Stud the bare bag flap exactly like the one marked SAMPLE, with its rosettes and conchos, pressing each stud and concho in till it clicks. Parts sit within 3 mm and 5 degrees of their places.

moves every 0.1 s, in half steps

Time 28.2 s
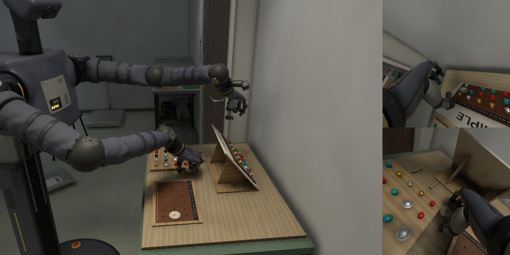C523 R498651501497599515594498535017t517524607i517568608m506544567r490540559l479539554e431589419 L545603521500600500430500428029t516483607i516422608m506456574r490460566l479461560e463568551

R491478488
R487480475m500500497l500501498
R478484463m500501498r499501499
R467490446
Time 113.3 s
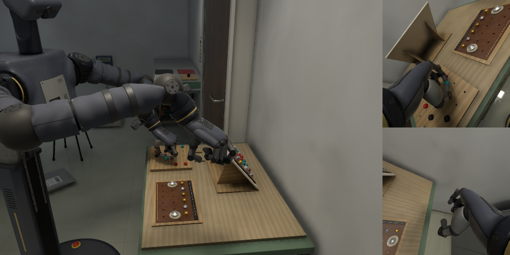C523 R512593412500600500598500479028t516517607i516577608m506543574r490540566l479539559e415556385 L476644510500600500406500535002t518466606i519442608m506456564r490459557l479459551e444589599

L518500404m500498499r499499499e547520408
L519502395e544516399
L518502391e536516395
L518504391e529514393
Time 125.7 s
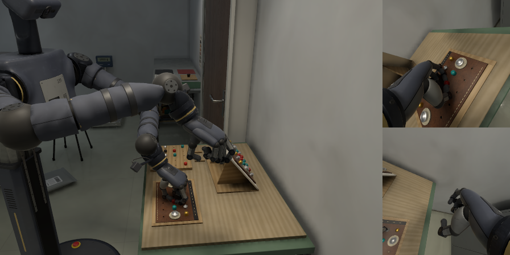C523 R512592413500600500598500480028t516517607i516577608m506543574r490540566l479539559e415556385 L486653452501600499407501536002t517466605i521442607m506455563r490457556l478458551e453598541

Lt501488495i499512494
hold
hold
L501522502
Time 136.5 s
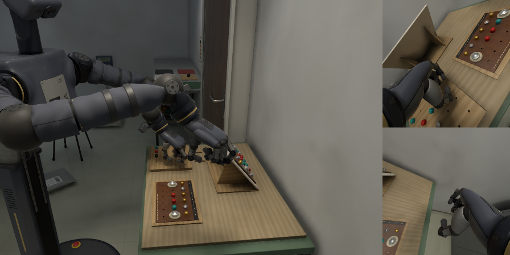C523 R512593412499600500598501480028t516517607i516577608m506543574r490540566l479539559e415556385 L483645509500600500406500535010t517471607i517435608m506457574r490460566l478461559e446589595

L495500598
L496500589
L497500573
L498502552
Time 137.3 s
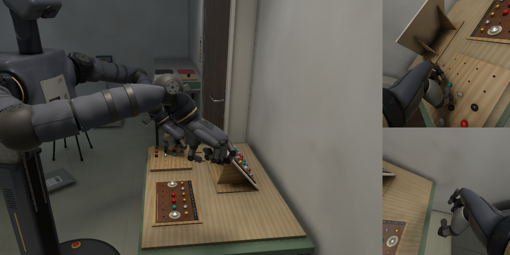C523 R512593412499600500598501479028t516517607i516577608m506543574r490540566l479539559e415556385 L483646530500600500406500535010t517471607i517435608m506457574r490460566l478461559e433583614

L501508502
L500506500
L499504498
hold
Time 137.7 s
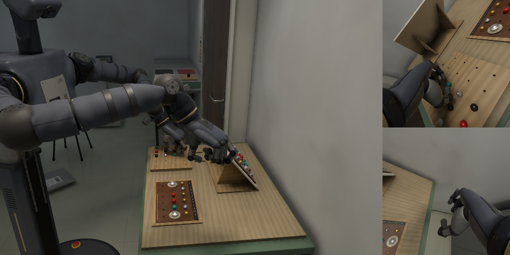C523 R512593412499600500598500479028t516517607i516577608m506543574r490540566l479539559e415556385 L483647530500600500406500535010t517471607i517435608m506457574r490460566l478461559e432583614

hold
hold
L500510500e504498499
L502518499t500496500i501504500
L502516499t500495500i501505500
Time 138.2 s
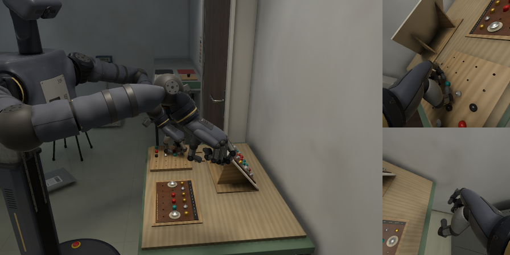C523 R512593412499600500598500479028t516517607i516577608m506543574r490540566l479539559e415556385 L483649530500600500406500535009t517470607i518435608m506457574r490460566l478461559e433583614

L500510500i501505500
Li500505500
Lt500504500i500505500
Lt500503499i500501499
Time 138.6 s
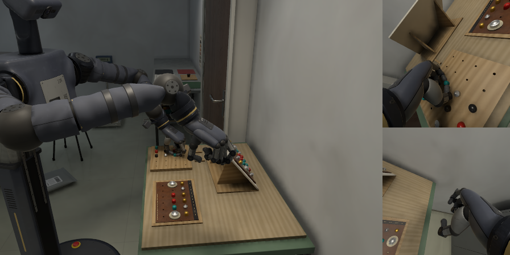C523 R512593412500600500598500479028t516517607i516577608m506543574r490540566l479539559e415556385 L483651530500600500406500535004t517467607i518441609m507457574r490460566l478461559e433584614

L500502500t501498498i501503498m500500499r500500499l501500499
Lt501493497i501506496m500500497r500500497l501500497
Lt501490496i502508495
Lt500492497i501508496m500500497r500500497
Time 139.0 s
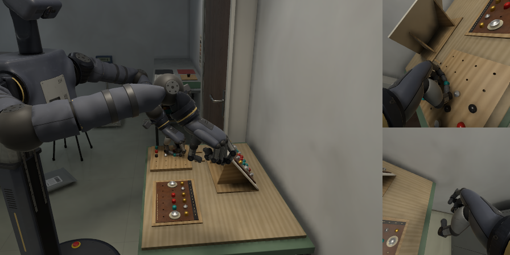C523 R512593412499600500598500479028t516517607i516577608m506543574r490540566l479539559e415556385 L483651530500600500406500535002t518467605i519442607m507457572r490460563l479460557e433584613

L500498500t500492497i501509496m500500497r500500497l500500498
L500492500m500500497l500500498
L500486500t501492496i502509495m500500497r500500497l500499498
L500478496m500500497r500499497l501499498
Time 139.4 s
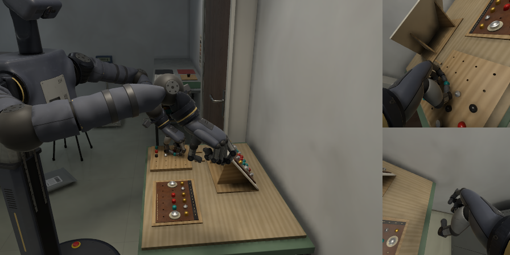C523 R512593412499600500598501479028t516517607i516577608m506543574r490540566l479539559e415556385 L483649530500600500406500535002t518466606i518442608m507457568r490460560l479460554e433583614

L500472487
L500476472m500500497r500499498l500499498
L501484457
L503492437
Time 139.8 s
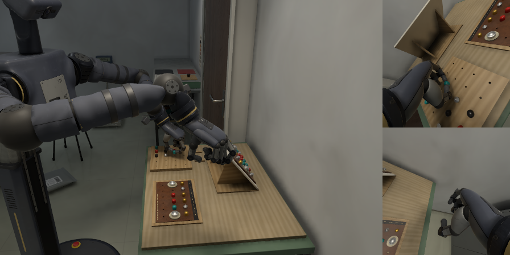C523 R512593412500600500598500479028t516517607i516577608m506543574r490540566l479539559e415556385 L483645525500600500406500535002t518466606i519442608m507457564r490459558l479459552e436584610

L503496422m500499499r500499499l500499499
L504500407e551524424
L503502399e553522412
L503504397m500499499r499499499e546524406
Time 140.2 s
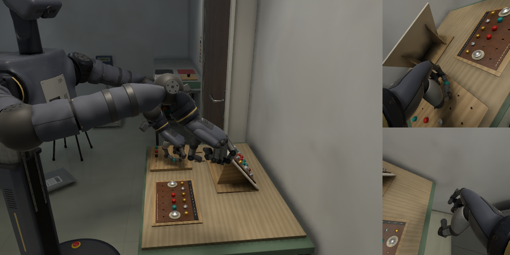C523 R512593412500600500598500479028t516517607i516577608m506543574r490540566l479539559e415556385 L484644505500600500406500535002t518466606i519442608m507456563r490458557l478458551e447589594

L503504397e539524403
L503502397e532520401
L501502399e526516403
L503502409e519510412
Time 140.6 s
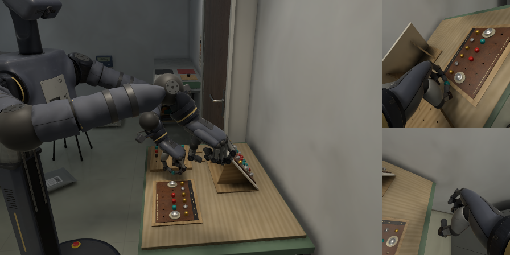C523 R512593412499600500598500479028t516517607i516577608m506543574r490540566l479539559e415556385 L484645486499600500406499535003t518466606i519442608m507455563r490458556l478458551e454594573

L502502425
L502504446
L500508464
L501508480
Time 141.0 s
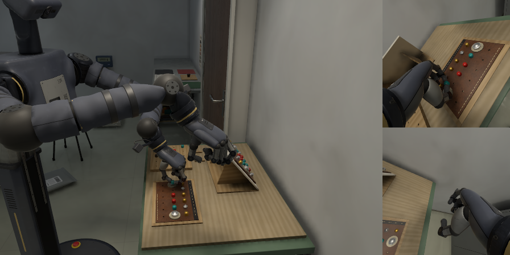C523 R512593412499600500598500479028t516517607i516577608m506543574r490540566l479539559e415556385 L484646470500600500406500535003t518466606i519442608m507455563r490458556l478458551e455595560

L501508491
L499508496
L498510501
L501508502
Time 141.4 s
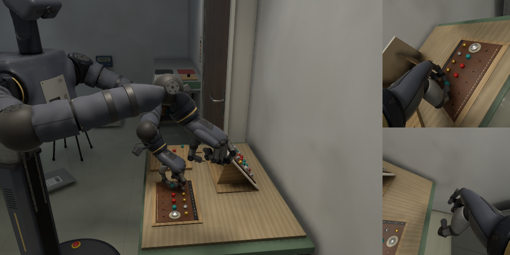C523 R512593412499600500598500479028t516517607i516577608m506543574r490540566l479539559e415556385 L484648468500600500406500535003t518466606i519442608m507455563r490458556l478458551e455596559

L501504502
L500502500
hold
hold
hold
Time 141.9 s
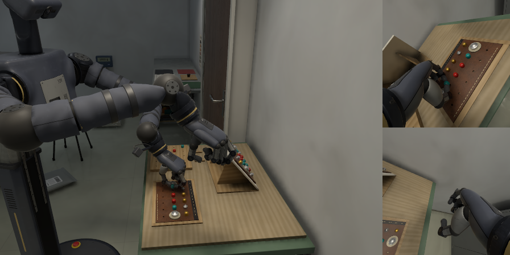C523 R512593412499600500598501479028t516517607i516577608m506543574r490540566l479539559e415556385 L484649469500600500406500535003t518466606i519442608m507455563r490458556l478458551e455597559

L500506500
L500514500
L498516501
L498512501
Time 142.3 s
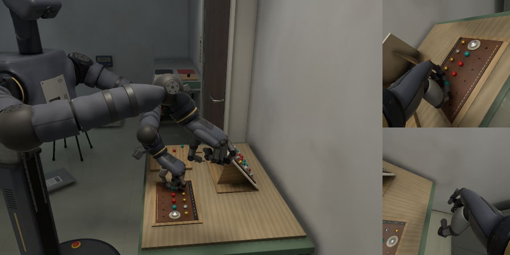C523 R512593412499600500598501479028t516517607i516577608m506543574r490540566l479539559e415556385 L484652469500600500406500535003t518466606i519442608m507455563r490458556l478458551e454598558

L500506500
L500504500
hold
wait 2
L500514500t501490496i502512493
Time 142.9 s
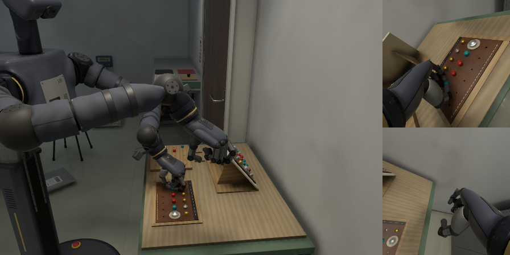C523 R512593412500600500598500479028t516517607i516577608m506543574r490540566l479539559e415556385 L484652469500600500406500535003t518466606i519442608m507455563r490458556l478458551e454598558

L500524500t501490495i502513492
L499526503i502512493
Lt501489495
hold
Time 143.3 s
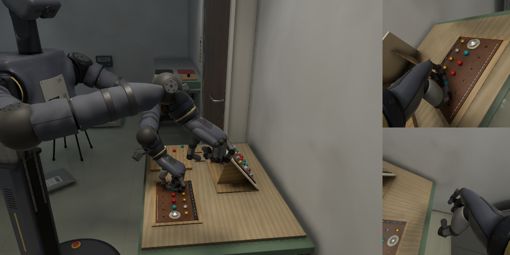C523 R512592413500600500598500480028t516517607i516577608m506543574r490540566l479539559e415556385 L484653468501600499406501535003t517466605i519442607m507455563r490458556l478458551e453599558

L501522502
hold
hold
L501512502t501494498i501506498
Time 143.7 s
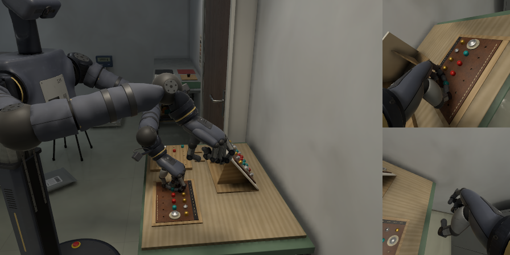C523 R512592412500600500598500479028t516517607i516577608m506543574r490540566l479539559e415556385 L484653468501600499406501535003t517466605i519442607m507455563r490458556l478458551e453599558

L501502502t500500501i500501500
L501498502t500502500i500499500
L501496502t500503500i500497499e504490500
L501490502t500504500i500496500
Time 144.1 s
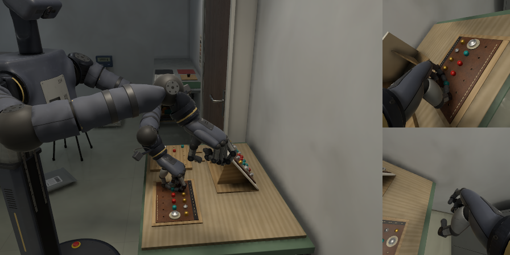C523 R512593412499600500598501479028t516517607i516577608m506543574r490540566l479539559e415556385 L484653469500600500406500535006t517468606i519440607m507455563r490458556l478458551e454598558

L501480502t500503500
L500474504t500501500i499497500m500501505r500502503l500500502
L498472511t500501500i499498500m500501506r500502506l501502505
L494476525m500500506r500500505l501504504
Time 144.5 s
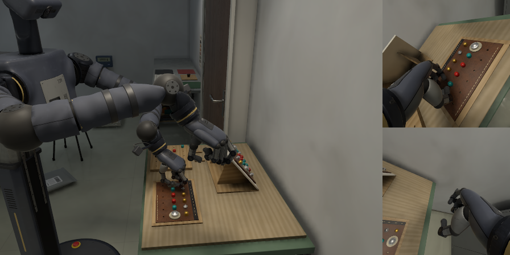C523 R512593412499600500598501479028t516517607i516577608m506543574r490540566l479539559e415556385 L484648470500600500406500535010t517471606i518436607m507456567r490460559l478458553e455596560

L490482542t501501501i500499501m500500506r500500503l501502504
L489490562m500501505r500500502l500500503
L485494576m500501504r500500502l500500503e490488576
L482498590r500500502
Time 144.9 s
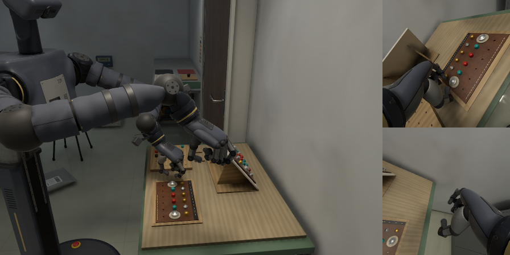C523 R512593412499600500598501480028t516517607i516577608m506543574r490540566l479539559e415556385 L482645482500600500406500535011t518471606i518435608m507457573r490459563l478460558e454594573

L479500599r500500502
L478500602r500500502
L480498601
L480498601e454470594
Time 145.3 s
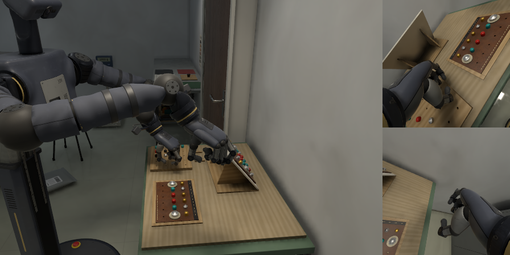C523 R512593412499600500598501480028t516517607i516577608m506543574r490540566l479539559e415556385 L478644504500600500406500535011t518472606i518435608m507457574r490459566l478461559e446591594

L481500599e448464591
L483500587e449466576
L485500574
L488504555
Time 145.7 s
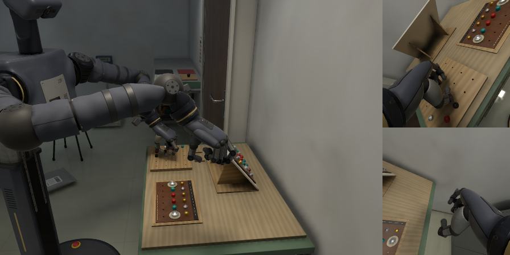C523 R512593412499600500598501480028t516517607i516577608m506543574r490540566l479539559e415556385 L474644524500600500406500535011t518472606i518435608m507457574r490459566l479461559e435584611

L492506537
L496508518
L499508509
L500508504
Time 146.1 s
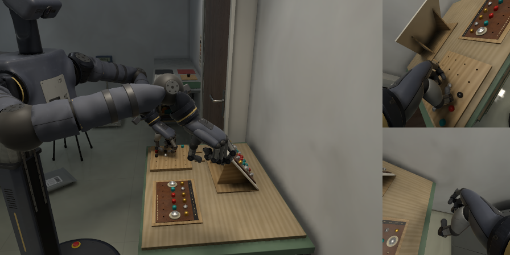C523 R512593412499600500598501479028t516517607i516577608m506543574r490540566l479539559e415556385 L473646529500600500406500535011t518472606i518435608m507457574r490459566l479461559e431582616

L501508502
L500508500
hold
hold
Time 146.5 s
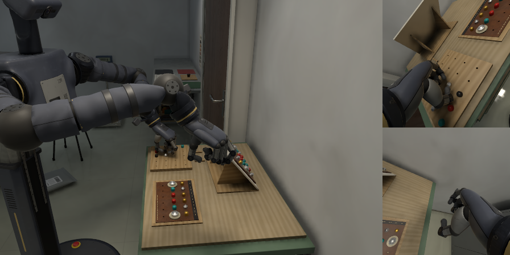C523 R512593412499600500598500479028t516517607i516577608m506543574r490540566l479539559e415556385 L473647529500600500406500535011t518472606i518435608m507457574r490459566l479461559e431583616

hold
L500510500
L500520500t500496500i500504500
L500518500t500495500i500505500
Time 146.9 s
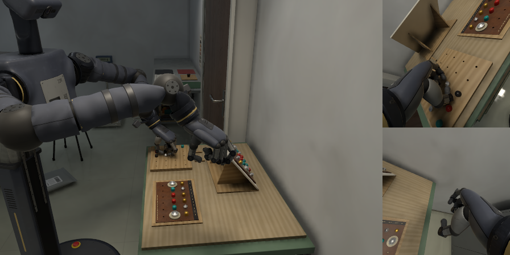C523 R512593412499600500598500479028t516517607i516577608m506543574r490540566l479539559e415556385 L473650529500600500406500535008t518470607i518437608m507457574r490459566l479461559e431584615

L500510500i501505500
Lt500497500i501505500
Lt500502500i501505500
Lt500501499i500502499
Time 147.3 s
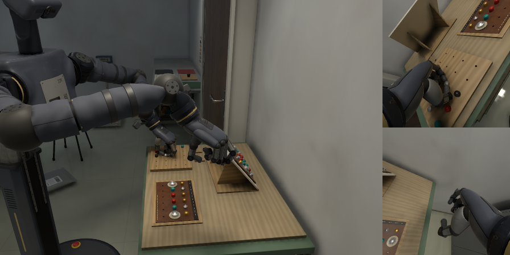C523 R512593412500600500598500479028t516517607i516577608m506543574r490540566l479539559e415556385 L473651529500600500406500535004t517468607i519442609m507457574r490459566l479461559e431585615

Lt501497498i501504497m500500498r500500498l500500499
Lt501492496i501506495m500500497r500500497l501500497
Lt501492496i501507496m500500497
Lt500491496i501509496m500500497r500500497l501499497
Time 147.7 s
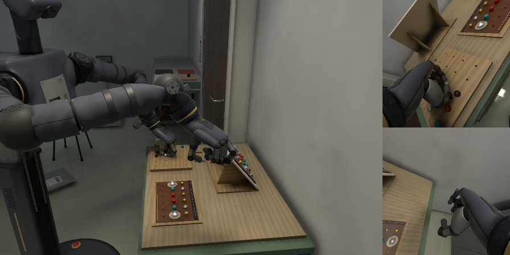C523 R512593412499600500598500479028t516517607i516577608m506543574r490540566l479539559e415556385 L473651529500600500406500535002t518466605i518442608m507457571r490459563l479461556e431585615

Lm500500497r500500497
L500494500m500500497l500500498
L500486500t501492496m500500497r500499497l500500498
L500476496500502500500
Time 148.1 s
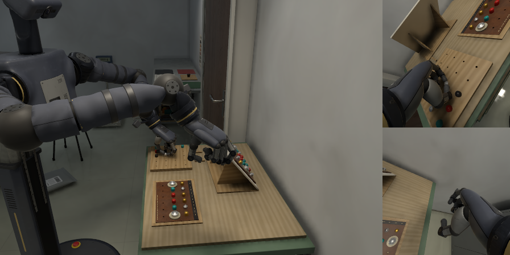C523 R512593412499600500598501479028t516517607i516577608m506543574r490540566l479539559e415556385 L473649529500600500406500535002t518466606i518442608m507457567r490459559l479460554e431584615

L500472487500504500500i502510494m500500497r500499497l500499498
L502476471500506500500
L503482456500508500500
L505490438500510500500m500499498r500499498l500499499
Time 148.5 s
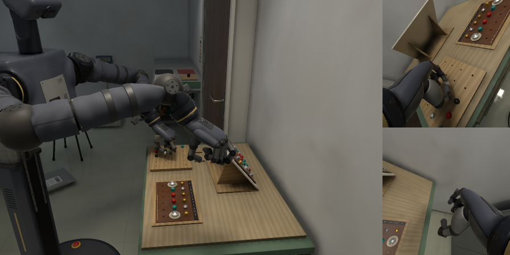C523 R512593412500600500598500479028t516517607i516577608m506543574r490540566l479539559e415556385 L473644522500600500408500540002t518466606i518442608m507456564r490458557l478459552e434584612

L508496423500510500500e551518441
L507500408500510500500e556520426
L508502399500510500500
L506502395500512500500
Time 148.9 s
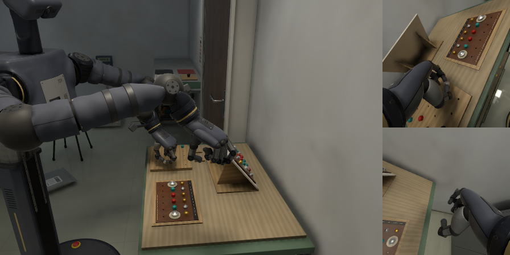C523 R512593412499600500598500479028t516517607i516577608m506543574r490540566l479539559e415556385 L475644501499600500412499547002t518466606i518442608m507456563r490458556l478458551e445589597

L507502397500512500500
L507502397499510498500e538514407
L507502397499510498500
L509500397500510500500
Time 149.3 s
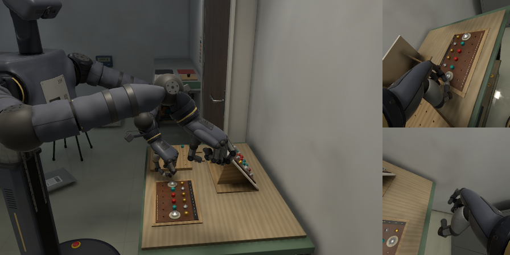C523 R512593412499600500598500479028t516517607i516577608m506543574r490540566l479539559e415556385 L476645479500600501416499554002t518466606i518442608m507456563r490458556l478458551e453593576

L509500397500510500500
L507502397499510498500e512502406
L507502397497510499500e508498405
L507502397497512499500e503496405
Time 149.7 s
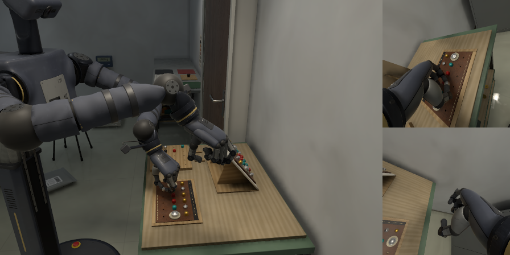C523 R512593412500600500598500479028t516517607i516577608m506543574r490540566l479539559e415556385 L478645456499600500421499561002t518466606i518442608m507456563r490458556l478458551e456594555

L508502399499510498500
L507502410499508498500
L505502426498508501500
L503502445498506501500
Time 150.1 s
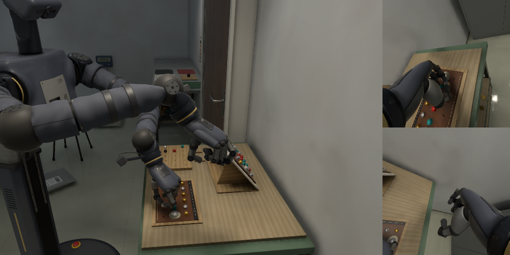C523 R512593412499600500598500479028t516517607i516577608m506543574r490540566l479539559e415556385 L479646437499600501425499566002t518466606i518442608m507456563r490458556l478458551e455593536

L504504464
L502508482499502498500
L501510491
L500510496
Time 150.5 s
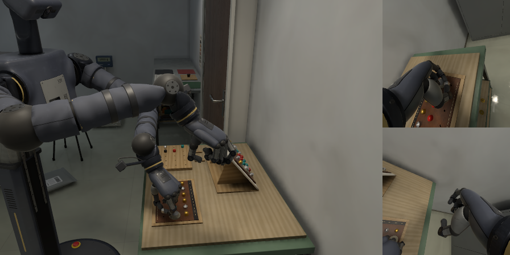C523 R512593412499600500598500479028t516517607i516577608m506543574r490540566l479539559e415556385 L479648433500600501426499567002t518466606i518442608m507456563r490458556l478458551e453593530

L500508500
L501508502
hold
hold
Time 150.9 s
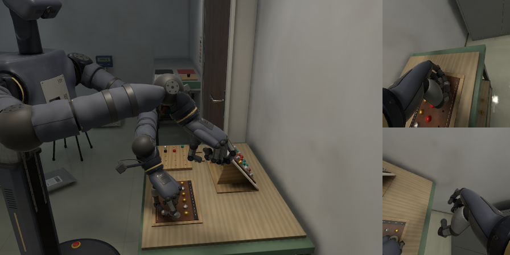C523 R512593412499600500598500479028t516517607i516577608m506543574r490540566l479539559e415556385 L480649433500600500426500567002t518466606i518442608m507456563r490458556l478458551e452594530

L498500501
hold
hold
L498506501
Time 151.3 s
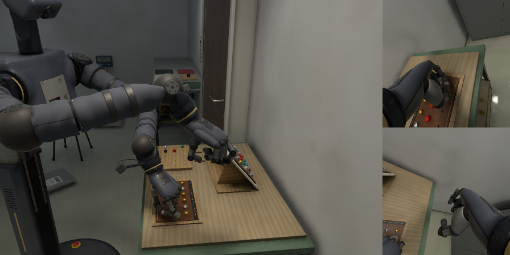C523 R512593412499600500598500479028t516517607i516577608m506543574r490540566l479539559e415556385 L479649433500600500426500567002t518466606i518442608m507456563r490458556l478458551e452594530

L498514501
L498514501
L500510500
L500508500
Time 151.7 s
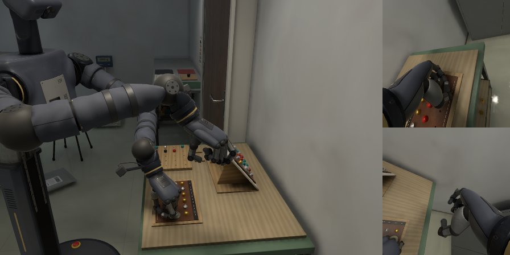C523 R512593412499600500598501479028t516517607i516577608m506543574r490540566l479539559e415556385 L479652433500600500426500567002t518466606i518442608m507456563r490458556l478458551e452595530

hold
Lt500493497i502510494m500499500r500499500
hold
hold
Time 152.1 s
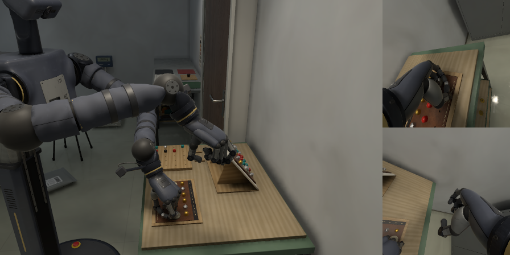C523 R512593412499600500598500479028t516517607i516577608m506543574r490540566l479539559e415556385 L479652433500600500426500567003t518466606i518442608m507455563r490457556l478458551e452595530

L499514503t501490495i503512492
L499524503t501489495i503513492e497504499
L499526503
Lt501490496
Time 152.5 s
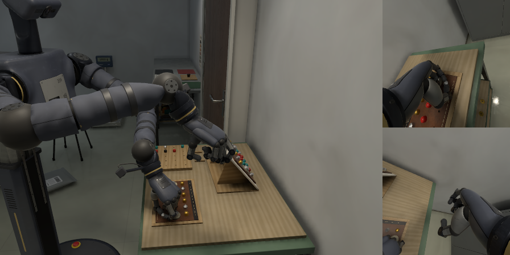C523 R512592413500600500598500480028t516517607i516577608m506543574r490540566l479539559e415556385 L479653434501600499426501567003t518466605i518442607m507455563r490457556l478458551e452595530

Lt501489495i502513494
hold
hold
hold
L498512501t501492497i501510496
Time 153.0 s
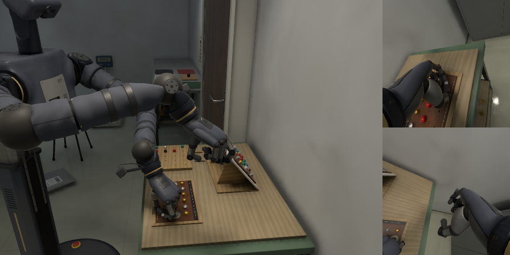C523 R512592413500600500598500480028t516517607i516577608m506543574r490540566l479539559e415556385 L479653434501600499426501567003t518466605i520442607m507455563r490457556l478458551e452595530

L498502501t500497499i500504499
L497500499t500501500i500499500
L497496499t500503500i499498500
L497488499t500504500i500496500
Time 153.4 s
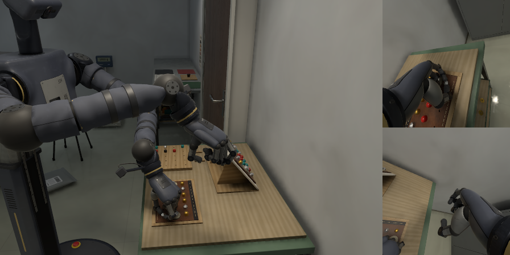C523 R512593412499600500598501479028t516517607i516577608m506543574r490540566l479539559e415556385 L479653434500600500426500567005t518467605i520440608m507455563r490457556l478458551e452595530

L500480500t500504500
L500476506500498500500t500501500i500497500m500501502r500501501l500501501
L499474513500496500500t500501500i499497500m500501505r500500503l500501504
L494476525500494500500t500500501i498498500m500500506r500501504l500501503
